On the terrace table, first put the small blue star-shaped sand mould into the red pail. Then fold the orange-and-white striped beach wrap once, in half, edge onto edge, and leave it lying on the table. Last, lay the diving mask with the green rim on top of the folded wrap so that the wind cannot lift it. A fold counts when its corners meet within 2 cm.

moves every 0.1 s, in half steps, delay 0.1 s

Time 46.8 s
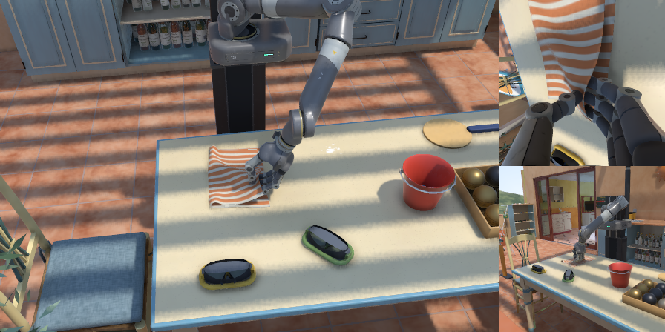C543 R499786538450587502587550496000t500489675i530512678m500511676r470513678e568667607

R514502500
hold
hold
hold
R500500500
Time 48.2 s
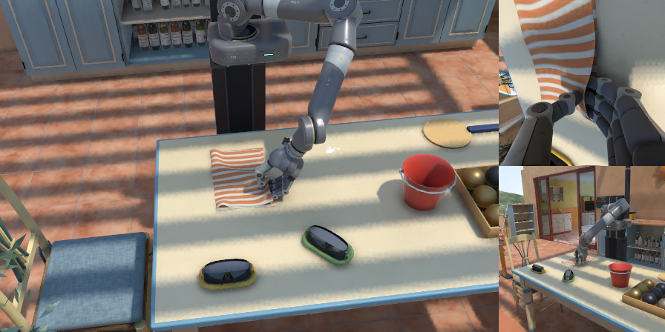C543 R507792537450587502587550496000t500489675i530512678m500511676r470513678e569673609

hold
hold
hold
hold
hold
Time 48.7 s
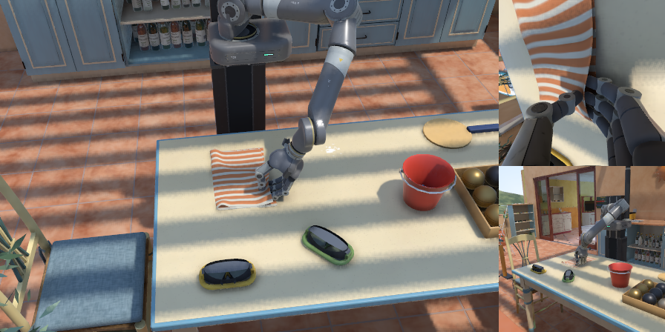C543 R507793536450587502587550496000t500489675i530512678m500511676r470513678e569673608

Rt500486501m500501502
Rt500485501
Rt500484501
Rt500483501m500501501
Rt500482500
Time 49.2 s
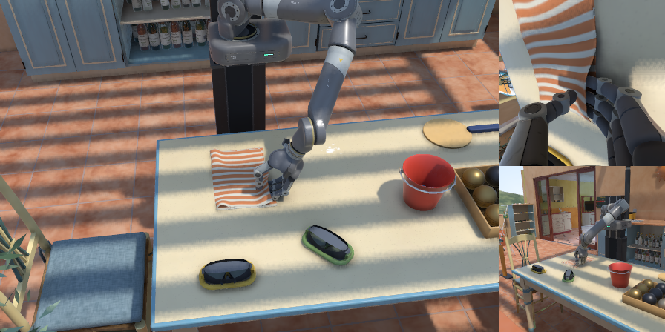C543 R507793536450587502587550496012t500477676i530512678m500512678r470513678e569673608

Rt500482500
hold
hold
hold
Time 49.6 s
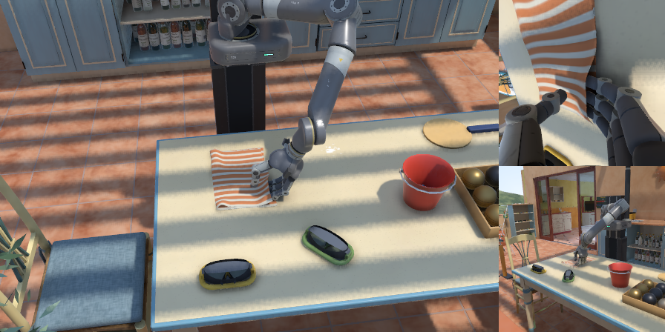C543 R507793536450587502587550496031t500458676i530512678m500513678r470513678e569673608

hold
hold
R514498500
R530496500e505494511
R540492499e505494511
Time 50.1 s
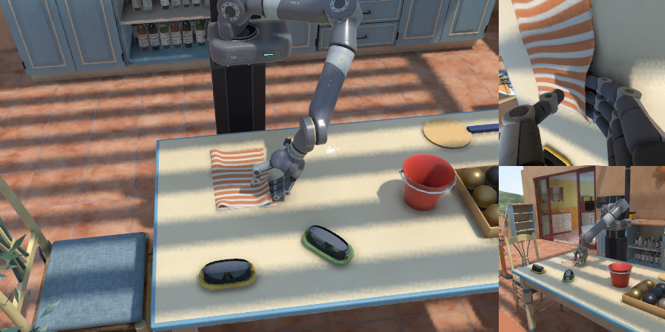C543 R509793536450587502587550496034t500455676i530512678m500512678r470513678e570673609

R545490497
R549484496
R553478494500498498500
R554458490501490492500
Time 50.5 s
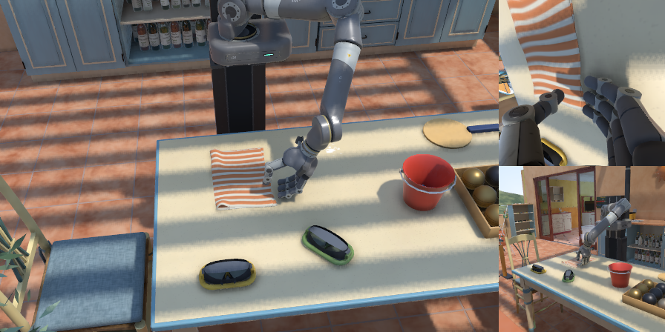C543 R519790536450587502587550496034t500455676i530512678m500512678r470513678e571672612

R551440482502482484500
R545432463502480482500
R537434444502478480500
R533440431502478480500
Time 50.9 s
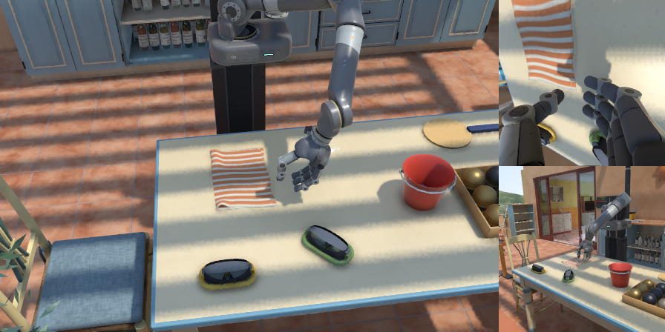C543 R530777529460592497591540508034t500455676i530512678m500512678r470513678e570661614

R529448431502480482500
R521462444502484486500
R515476463501488492500e475478477
R506488481498494496500e487486490
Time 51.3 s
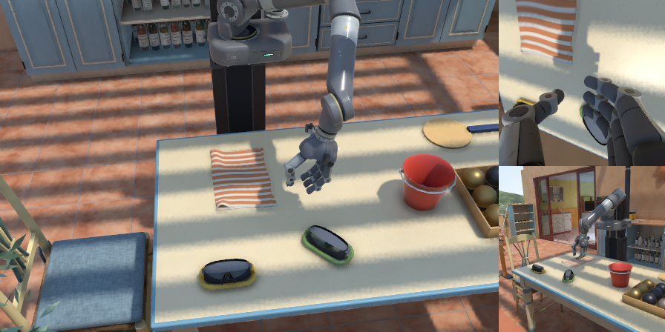C543 R536767516472596494593529522034t500455676i530512678m500512678r470513678e562652606

hold
hold
hold
R506500483502492496500t500507500i500518500m500523500r500519500
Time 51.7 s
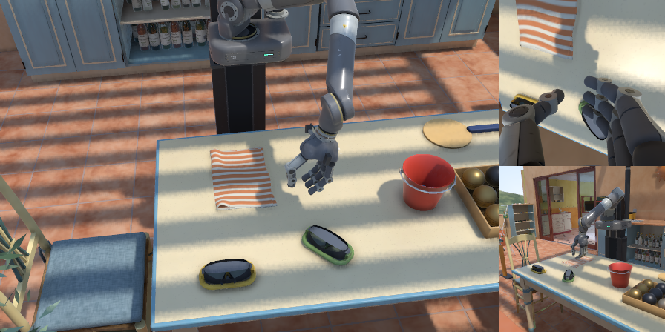C543 R536766514473596493593528523034t500455676i530512678m500512678r470513678e560651605

R513502463503482492500t500498500i500526500m500532500r500529500
R516504448505476489500t500489500i500534500m500529500r500536500
R520504438506472487500t500479500i500535500m500527500r500528501
R520504434506472487500t500473500i500533500m500531500r500532500
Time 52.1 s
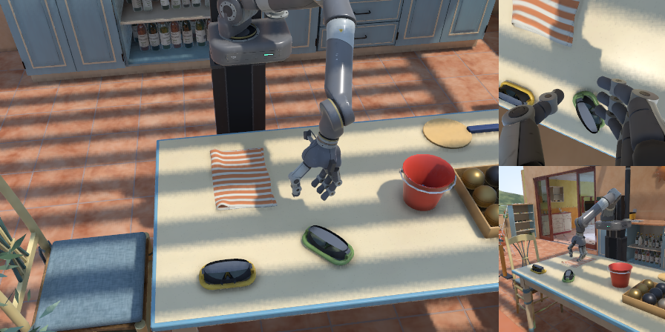C543 R540766505480598493590521537066t500452676i530540679m500542679r470543678e556652599

R520504434506470487500i500524499
R520504434504470486500i500513499
R520504434504470486500m500505499
R522506434506472487500
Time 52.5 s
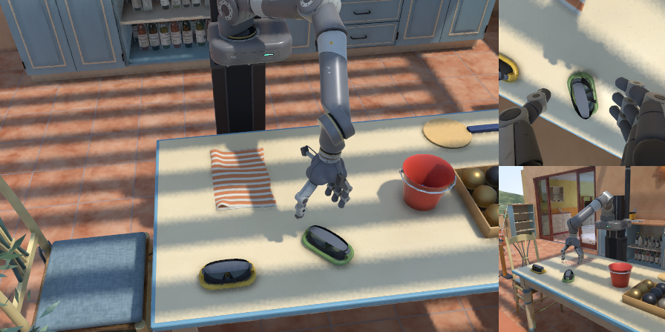C543 R545767491491599494581511558116t500430676i530568678m500569679r470568679e546657586

R522506436506472485500
R516504448504476486500
R511502463501484490500
R506500481500492496500
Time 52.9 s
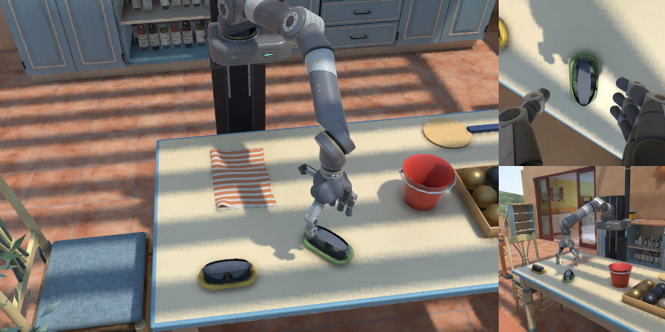C543 R549768478501600497569501573117t500428676i530569678m500569678r470569678e534668574

hold
hold
hold
R504522500
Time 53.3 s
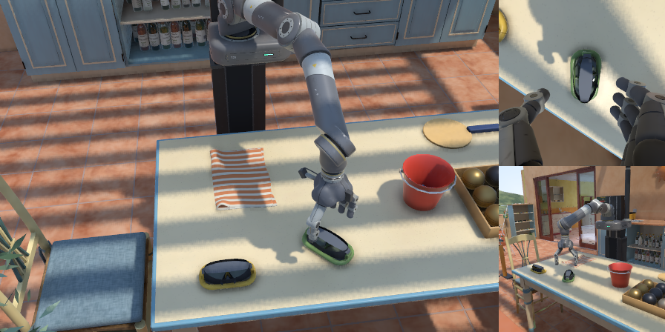C543 R549768477502600498567500574117t500428676i530569678m500569678r470569678e531672572

R508544503
R508558503502502500500
R508554503
R504548502500500502500
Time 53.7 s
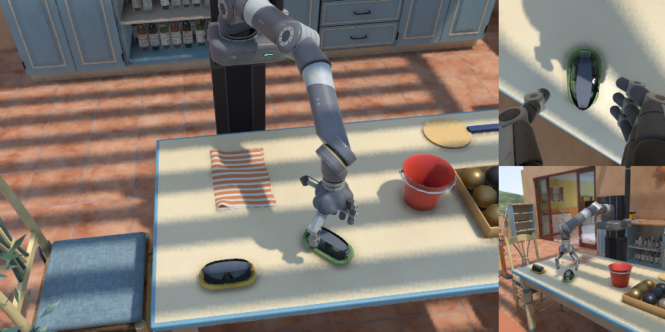C543 R551778477502600499568500573117t500428676i530569678m500569678r470569678e531678571

R504538500
R502536500500500500500
R500536500
R498534500
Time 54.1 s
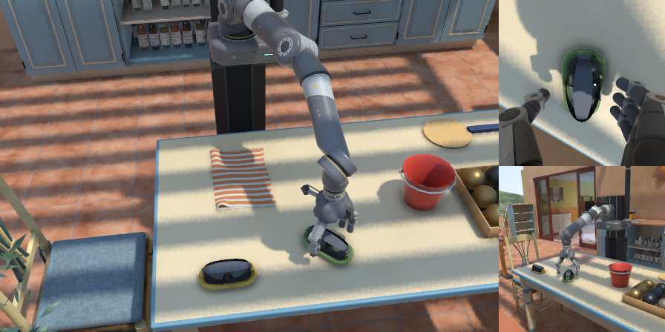C543 R551787477501600499568500574117t500428676i530569678m500569678r470569678e530686570

R500530500
R500516498
R500506500
hold
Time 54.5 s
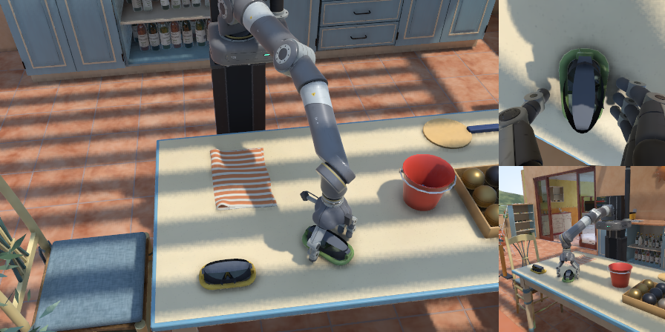C543 R551792477501600499568500573117t500428676i530569678m500569678r470569678e529691569

hold
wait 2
Rt500506500i500495500m500496500r500496500
hold
Ri500495500m500496500
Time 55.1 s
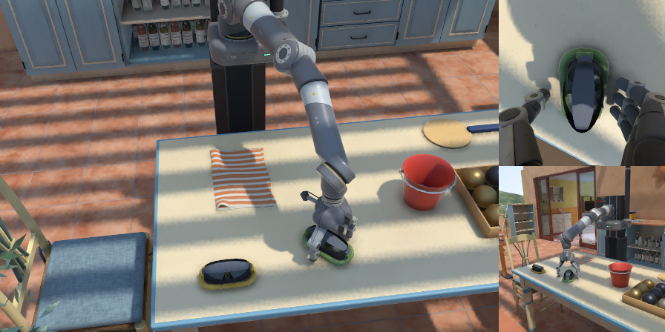C543 R551792477501600498568500574114t500430676i530567678m500567678r470567678e529691569

Ri500495500m500496500r500496500
Ri500495500m500496500r500496500
Rt500502500i500494500m500495500r500496500
Rt500503500i500494500m500495500r500496500
Rt500504500i500495500m500495500r500496500
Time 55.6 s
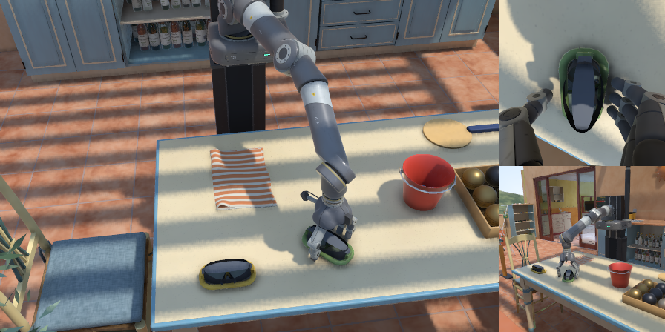C543 R551792477501600499568500574104t500434676i530559678m500561678r470562678e529691569

Rt500504500i500495500m500495500r500496500
Rt500504500i500495500m500495500r500496500
Rt500504500i500495500m500495500r500496500
Rt500504500i500495500m500495500r500496500
Rt500504500i500495500m500495500r500495500
Rt500504500i500495500m500495500r500495500
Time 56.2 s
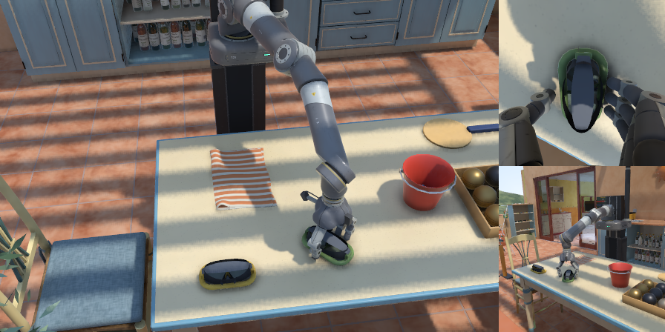C543 R551792477501600499568500574091t500440676i530552678m500554678r470556678e529691569

Rt500504500i500495500m500495500r500495500
Rt500504500i500495500m500495500r500495500
Rt500499500i500495500m500495500r500495500
Ri500501500m500501500r500500499
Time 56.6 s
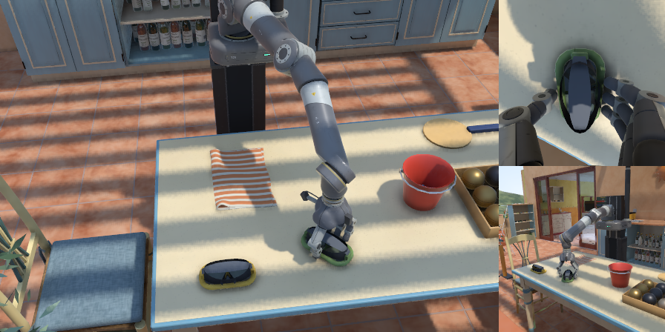C543 R551792477501600498568500574083t500443676i530547678m500549678r470550678e529691569

Rt500511499i500496499m500496499r500496499
Rt500524498i500491499m500491499r500491499
Rt500532495i500485498m500484498r500486499
Ri500484498r500485499
Rt500531495i500482497m500482497r500483498
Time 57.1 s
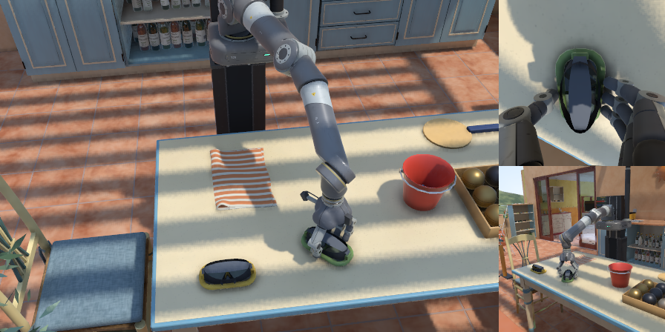C543 R551792477501600499568500574079t500445676i530546678m500548678r470549678e529691569

Rt500530495
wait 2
R498480502
R495460505
R490448513500502500500
